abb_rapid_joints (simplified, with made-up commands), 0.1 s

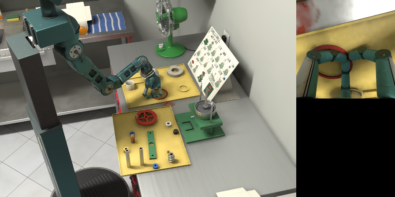R joints -11 21 81 -38 -88 -111, 524 15 2, 0 0 -100, -47 88 0, 5, tips 0 -7 136, 14 8 136, -7 4 136. Torso joints 734. Base. Camera -313 -1377 1356, 38 66 -64, 85 -53 -4
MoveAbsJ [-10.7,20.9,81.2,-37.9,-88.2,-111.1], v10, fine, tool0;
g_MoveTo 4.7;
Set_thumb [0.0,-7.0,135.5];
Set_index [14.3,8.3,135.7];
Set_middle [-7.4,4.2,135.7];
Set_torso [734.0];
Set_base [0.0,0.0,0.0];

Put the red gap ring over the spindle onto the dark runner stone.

MoveAbsJ [-10.6,20.8,81.9,-37.9,-88.8,-111.7], v30, fine, tool0;
g_MoveTo 0.0;
Set_thumb [0.0,-3.7,133.6];
Set_index [7.2,4.2,132.7];
Set_middle [-0.9,0.5,131.9];
